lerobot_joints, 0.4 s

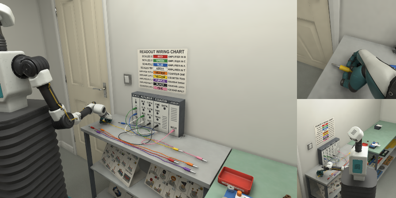R joints 6 11 86 17 -48 33, 513 -265 -4, 19 43 -88, 90 -44 -2, 9, tips 18 30 106, 18 63 107, 7 43 75, -10 40 66, -21 39 60. Torso joints 421. Base. Camera -756 -965 595, 93 23 -28, 23 -97 -2
{"j1.pos": 6.0, "j2.pos": 10.6, "j3.pos": 85.9, "j4.pos": 17.2, "j5.pos": -48.1, "j6.pos": 32.6, "grip.pos": 9, "thumb_x.pos": 17.5, "thumb_y.pos": 29.5, "thumb_z.pos": 105.9, "index_x.pos": 17.9, "index_y.pos": 63.1, "index_z.pos": 106.9, "middle_x.pos": 6.6, "middle_y.pos": 43.3, "middle_z.pos": 74.5, "ring_x.pos": -10.0, "ring_y.pos": 40.4, "ring_z.pos": 65.9, "little_x.pos": -21.4, "little_y.pos": 38.6, "little_z.pos": 59.6, "t1.pos": 420.6, "forward.pos": 0.0, "left.pos": 0.0, "turn_left.pos": 0.0}

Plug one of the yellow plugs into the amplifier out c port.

{"j1.pos": 6.0, "j2.pos": 10.6, "j3.pos": 85.7, "j4.pos": 17.3, "j5.pos": -48.2, "j6.pos": 32.6, "grip.pos": 2, "thumb_x.pos": 17.6, "thumb_y.pos": 34.7, "thumb_z.pos": 106.2, "index_x.pos": 17.8, "index_y.pos": 59.1, "index_z.pos": 108.0, "middle_x.pos": 6.6, "middle_y.pos": 43.3, "middle_z.pos": 74.7, "ring_x.pos": -10.0, "ring_y.pos": 40.5, "ring_z.pos": 65.9, "little_x.pos": -21.1, "little_y.pos": 38.5, "little_z.pos": 59.7, "t1.pos": 420.6, "forward.pos": 0.1, "left.pos": 0.0, "turn_left.pos": 0.0}
